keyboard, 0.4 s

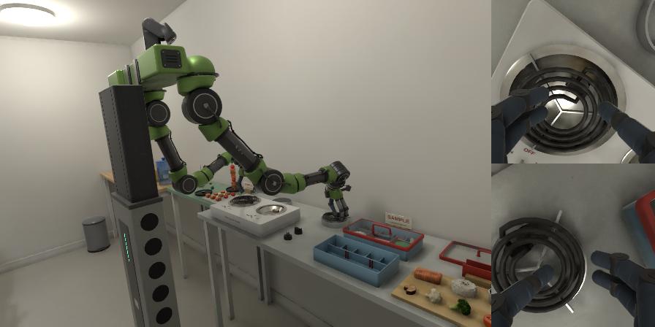R 399 511 1243, 17 99 -2, 27 -6 -96, 39, tips 0 -29 145, 12 27 146, -12 28 147. L -26 442 1558, 0 100 0, 93 0 -37, 53, tips 0 36 145, 12 -34 147, -12 -34 147. Base. Camera 1429, -2 18 98, 100 9 0

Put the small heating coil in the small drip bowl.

R> f7 w1 x1
